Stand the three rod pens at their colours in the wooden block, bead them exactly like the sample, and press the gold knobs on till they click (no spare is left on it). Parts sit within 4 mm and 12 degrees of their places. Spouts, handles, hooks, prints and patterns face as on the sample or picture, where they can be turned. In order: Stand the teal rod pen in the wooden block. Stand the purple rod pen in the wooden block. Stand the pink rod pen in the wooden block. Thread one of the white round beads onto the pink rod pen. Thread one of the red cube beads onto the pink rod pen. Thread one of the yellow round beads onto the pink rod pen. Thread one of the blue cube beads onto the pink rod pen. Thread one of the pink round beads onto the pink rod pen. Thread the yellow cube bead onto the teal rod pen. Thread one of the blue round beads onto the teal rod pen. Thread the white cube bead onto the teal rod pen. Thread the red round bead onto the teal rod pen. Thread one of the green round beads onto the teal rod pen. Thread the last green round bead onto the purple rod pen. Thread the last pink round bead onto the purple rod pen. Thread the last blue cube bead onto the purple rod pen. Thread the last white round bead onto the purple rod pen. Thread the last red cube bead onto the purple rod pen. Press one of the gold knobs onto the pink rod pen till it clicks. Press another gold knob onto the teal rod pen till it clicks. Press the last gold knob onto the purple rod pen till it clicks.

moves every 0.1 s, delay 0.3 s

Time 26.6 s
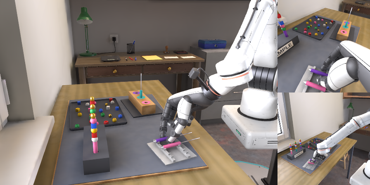C519 R522600425461588473459510591006t521547677i522586678m509562605r486557594l469555584e618484481

Rt500504498i500495498m500500499r500500499l501500499
Rt500508497i501492497m500500496r500500496l501501497
Rt501511496i502490496m500500495l501501496
R500497501m500500495r500500496l501501496
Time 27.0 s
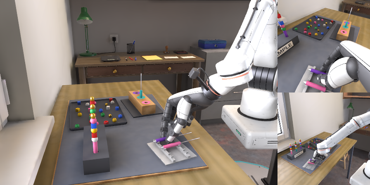C519 R522600425461588473459510591000t521551677i523581679m509562605r486557594l469555584e618484481

R501489501m500500495r500500496l501501496
R500482502m500500496r500500496
R497480507501500497500m500500496r499501496l500501497
R492483514503500494500m500500496r499501496l500501497
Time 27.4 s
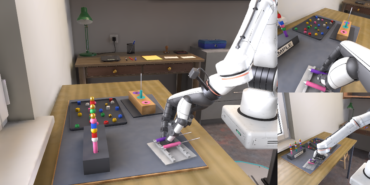C519 R522599425461588473459510591000t521552676i523580678m509562600r486557590l470556580e618484481

R486486524506499490500
R482490531508498486500m500500496r500501496l500501497
R481492534508498485500m500500496l500501497
R480492535509499485500
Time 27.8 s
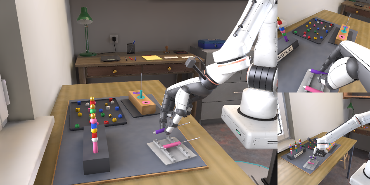C519 R521592428465590474460510591000t521552676i523580678m509562595r486558585l470558576e620483485

R480492535509499485500m500501497r500502498
R480492535509498485500
R480492535510498485500
R480493535510498485500
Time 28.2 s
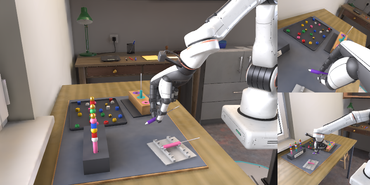C519 R514588443487598485459508591000t521552676i523580678m509562591r486559581l469559573e614484485

R480494535510498485500
R480494536510498485500
R481494535509499485500
R481494535509499485500
